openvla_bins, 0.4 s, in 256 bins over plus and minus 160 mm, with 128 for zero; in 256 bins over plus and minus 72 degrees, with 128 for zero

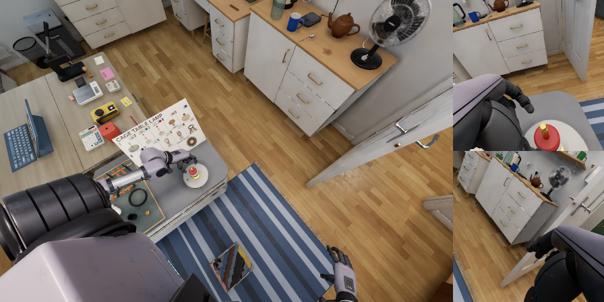R 428 473 723, 6 16 98, 39 -91 13, 96, tips 15 -12 123, 26 106 124, 5 106 125, -16 106 122, -40 102 103. L -193 80 892, 23 60 77, -64 69 -34, 34, tips 15 -13 125, 23 -80 125, 5 -43 76, -11 -40 66, -27 -38 60. Base. Head 44 67. Camera 1008, 0 -39 -92

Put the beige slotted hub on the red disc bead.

128 128 128 128 128 128 255 128 128 128 128 128 128 128 128 128 128 128 128 128 128 128 128 128 128 128 128 128 255 128 164 113 132 92 111 128 62 151 122 56 158 115 62 150 128 128 128 128 128
